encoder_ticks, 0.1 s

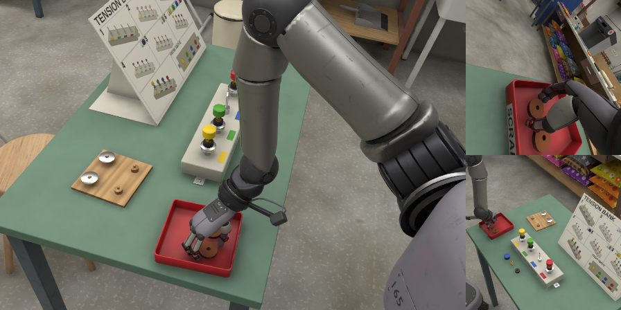R joints 131 27 -25 134 -54 44 -8, 337 -249 18, 0 0 -100, 91 42 0, 42, tips 13 12 105, 20 66 105, 6 67 106, -8 34 54. Torso joints 775. Base. Camera 399 200 724, -13 -70 -70, -99 9 10
3538,2352,1769,3571,1432,2544,1953,42,13,12,105,20,66,105,6,67,106,-8,34,54,775,0,0,2048

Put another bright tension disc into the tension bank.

3614,2331,1743,3596,1432,2509,2003,43,13,12,105,20,67,105,5,67,106,-8,34,55,775,0,0,2048
